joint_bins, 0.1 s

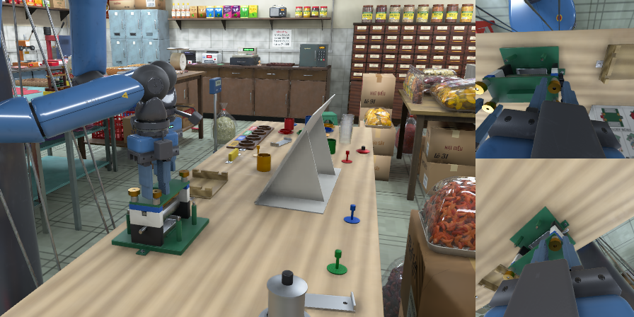R joints -28 -18 123 0 -105 71, 291 -102 959, 0 0 -100, -69 -73 0, 31. L joints -39 -15 121 0 -105 -168, 279 55 958, 0 0 -100, 45 89 0, 31. Torso joints 830. Base. Camera 491 -929 1273, -3 96 -28, 100 3 1

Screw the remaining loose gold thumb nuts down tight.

128 128 128 128 128 125 85 128 128 128 128 128 131 104 128 128 128 128
